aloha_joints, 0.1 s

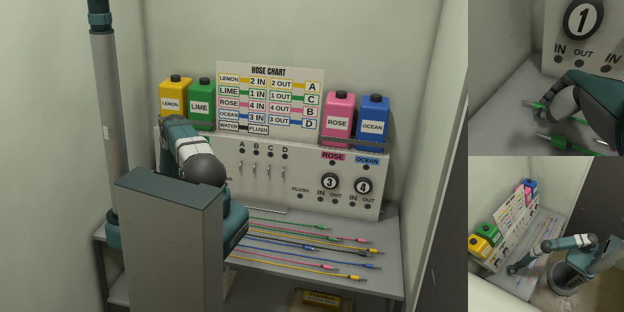R joints -46 85 67 -17 52, 526 527 27, -12 55 -83, 99 12 -7, 5, tips 15 28 124, 17 52 125, 6 44 66. Torso joints 820. Base. Camera -812 -524 1072, 80 40 -45, 45 -89 1
[-0.796, 1.489, 1.161, -0.304, 0.904, 0.05, 0.015, 0.028, 0.124, 0.017, 0.052, 0.125, 0.006, 0.044, 0.066, 0.820, 0.000, 0.000, 0.000]

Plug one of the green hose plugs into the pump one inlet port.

[-0.788, 1.465, 1.171, -0.266, 1.071, 0.00, 0.018, 0.040, 0.121, 0.019, 0.042, 0.121, 0.006, 0.044, 0.064, 0.820, 0.000, 0.000, 0.000]
